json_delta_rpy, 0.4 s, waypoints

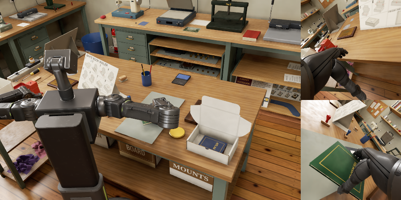R 288 -392 114, 8 2 -100, 95 29 8, 81, tips 12 -14 101, 17 96 100, 3 95 103, -10 96 99, -23 88 86. L 437 362 130, 1 -19 -98, -98 -20 2, 81, tips 13 25 95, 17 -103 96, 3 -104 96, -11 -105 93, -24 -100 76. Base. Camera -990 -468 1155, 81 6 -58, 2 -100 -7

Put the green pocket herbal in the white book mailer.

{"right": {"position": {"x": -88.6, "y": -80.7, "z": -3.6}, "rotation": {"roll": 0.1, "pitch": 0.3, "yaw": -16.2}, "thumb": {"thumb_x": -1.0, "thumb_y": 16.9, "thumb_z": 4.0}, "index": {"index_x": 0.3, "index_y": -6.0, "index_z": 2.8}, "middle": {"middle_x": 0.1, "middle_y": -10.3, "middle_z": 1.8}, "ring": {"ring_x": 0.0, "ring_y": -2.6, "ring_z": 0.9}, "little": {"little_x": -0.2, "little_y": 1.0, "little_z": -0.8}}, "left": {"position": {"x": -0.4, "y": 0.3, "z": -0.2}, "thumb": {"thumb_x": 0.0, "thumb_y": 0.2, "thumb_z": -0.1}, "index": {"index_x": -0.1, "index_y": -0.7, "index_z": -0.7}, "middle": {"middle_x": 0.2, "middle_y": -0.8, "middle_z": -0.8}, "little": {"little_x": -0.3, "little_y": -1.1, "little_z": -0.6}}, "base": {"forward": -0.1, "left": -0.1, "turn_left": 0.0}}
